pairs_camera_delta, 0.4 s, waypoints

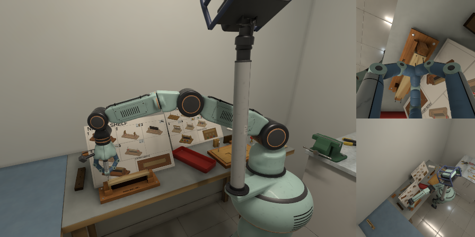R -300 234 825, -1 93 37, -34 -35 87, 0, tips 0 -6 131, 6 2 132, -5 3 131. Base. Camera 634, 0 -94 -35

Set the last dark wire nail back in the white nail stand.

position x=-2 y=+4 z=+3 rotation rx=-0.2 ry=-0.2 rz=+0.6 grip=+2 thumb thumb_x=+0 thumb_y=+10 thumb_z=-8 index index_x=-17 index_y=-8 index_z=-15 middle middle_x=+16 middle_y=-9 middle_z=-15 | base forward=+0 left=+0 turn_left=+0.0
